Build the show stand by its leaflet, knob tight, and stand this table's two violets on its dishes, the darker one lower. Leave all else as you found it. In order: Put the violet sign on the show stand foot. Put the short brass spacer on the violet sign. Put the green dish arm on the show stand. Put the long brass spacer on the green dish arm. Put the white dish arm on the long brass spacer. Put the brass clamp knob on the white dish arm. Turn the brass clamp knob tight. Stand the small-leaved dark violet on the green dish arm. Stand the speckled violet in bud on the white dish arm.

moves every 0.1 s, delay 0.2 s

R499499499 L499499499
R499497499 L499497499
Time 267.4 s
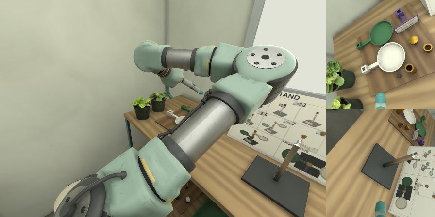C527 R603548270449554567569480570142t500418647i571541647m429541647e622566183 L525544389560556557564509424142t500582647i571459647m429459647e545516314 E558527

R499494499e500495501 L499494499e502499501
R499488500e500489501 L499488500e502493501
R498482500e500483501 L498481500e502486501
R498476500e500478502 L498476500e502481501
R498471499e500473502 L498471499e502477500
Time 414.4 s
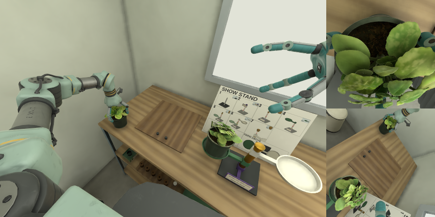C542 R563543321421554527520480596142t500418647i571541647m429541647e627561258 L428640397500600500598500520103t500559647i551471647m448470647e403558333 E525542

L501426498i473516497m528514498
L501426498
L500426498
L500426498
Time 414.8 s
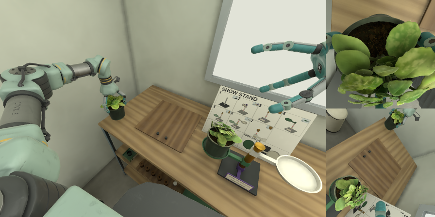C542 R563543321421554527520480596142t500418647i571541647m429541647e627561259 L429618397500600500598499520103t500559647i551471647m448470647e401548331 E525542

L501426498
L501427498
L501431498
L501443498
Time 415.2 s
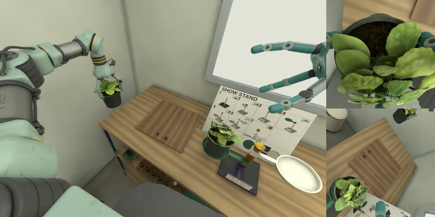C542 R563543321421554527520480596142t500418647i571541647m429541647e627561259 L429591397501600500598499520103t500559647i552471647m449470647e403537331 E525542

L501458497
L501475498
hold
hold
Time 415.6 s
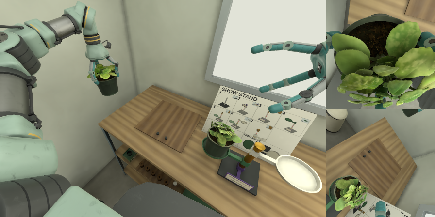C542 R563543321421554527520480596142t500418647i571541647m429541647e627561259 L428576397501600500598499520103t500559647i552471647m449470647e406528330 E525542

hold
hold
L501497497
B500500497
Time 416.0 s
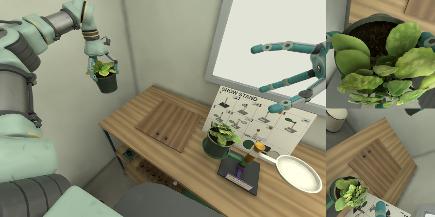C542 R563543321421554527520480596142t500418647i571541647m429541647e627561259 L428574397500600500598500520103t500559647i552471647m449470647e407528330 E525542

B500500490
B500500480
B500500469
B501500459
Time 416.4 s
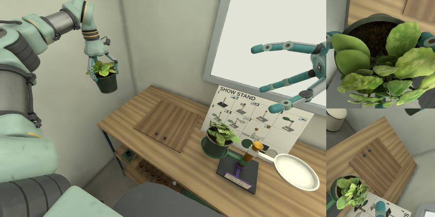C542 R563543321421554527520480596142t500418647i571541647m429541647e628561259 L429574397501600500598499520103t500559647i552471647m449470647e407528330 E525542

B501500450
B501500442
B501501434
B501501429
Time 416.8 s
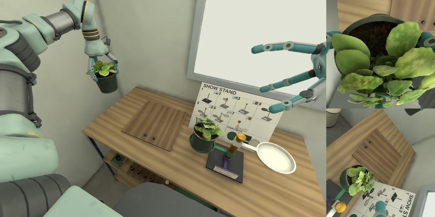C542 R564543321421554527520480596142t500418647i571541647m429541647e628561258 L429574397500600500598500520103t500559647i552471647m449470647e407528330 E525542

B501500424
B501500422
B501500420
B501500420
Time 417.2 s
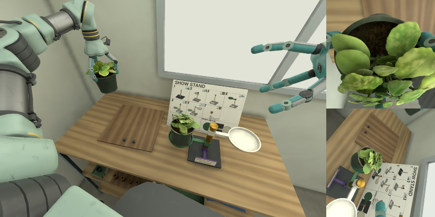C542 R563543321421554527520480596142t500418647i571541647m429541647e626561262 L429574397500600500598500520103t500559647i552471647m449470647e403528327 E525542

B501500421
B501500425
B501500430
B500500436
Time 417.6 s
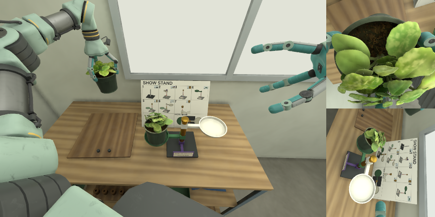C542 R563543321420554528520480596142t500418647i571541647m429541647e627561258 L428574397500600500598500520103t500559647i552471647m449470647e406528330 E525542

B500500443
B501500451
B501501460
B500500470
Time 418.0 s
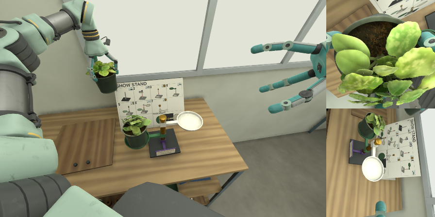C542 R563543321421554528520480596142t500418647i571541647m429541647e627561261 L428574397500600500598500520103t500559647i552471647m449470647e404528329 E525542

B500500481
B500500492
hold
hold
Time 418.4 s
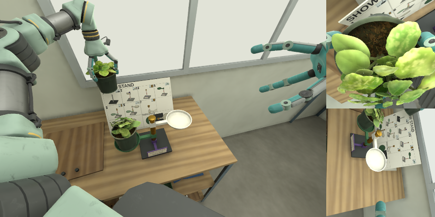C542 R563543321420554528520480596142t500418647i571541647m429541647e627561259 L428574397500600500598500520103t500559647i552471647m449470647e406528330 E525542

hold
hold
hold
L513498494
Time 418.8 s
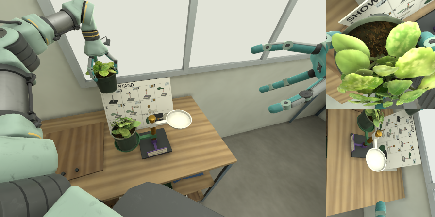C542 R563543321421554527520480596142t500418647i571541647m429541647e627561259 L428574397500600500598500520103t500559647i552471647m449470647e407528330 E525542

L526500490
L545502484
L559503479
L570504476
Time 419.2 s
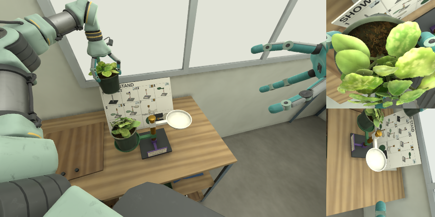C542 R563543321421554527520480596142t500418647i571541647m429541647e628561259 L438575394500600500598500520103t500559647i552471647m449470647e407528331 E525542

L574505475
L576506475m526515497
L576506474
L575506474
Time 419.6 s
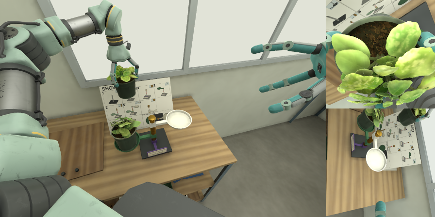C542 R563543321421554527520480596142t500418647i571541647m429541647e627561259 L463578387500600500598500520103t500559647i552471647m449470647e413529335 E525542

L575507474
L575508475
L575511475500500500500
L574514475
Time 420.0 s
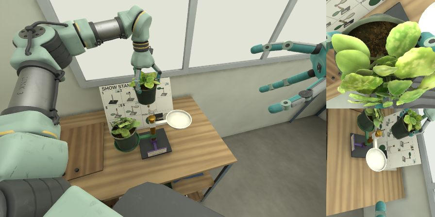C542 R563543321421554527520480596142t500418647i571541647m429541647e627561259 L486581379500600500598500520103t500559647i552471647m449470647e427529340 E525542

L572518476
L566524478
L557531481
L537534486
